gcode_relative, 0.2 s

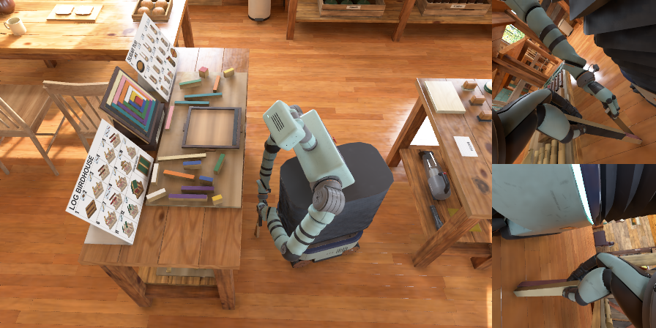R 327 -120 177, 46 23 -86, -21 97 15, 8, tips 12 29 104, 16 49 105, 3 50 105. L 349 -61 335, 12 -5 -99, -2 100 -5, 8, tips 12 -28 104, 17 -47 105, 3 -49 105. Base. Camera 654 821 2048, -15 -58 -80, -97 25 -1

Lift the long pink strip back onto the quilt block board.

T1 G91 G1 X0.0 Y0.0 Z0.0 A0.0 B0.0 C0.0 S0.0
T2 G91 G1 X0.0 Y-1.9 Z0.0 A0.0 B0.0 C0.0 S0.0
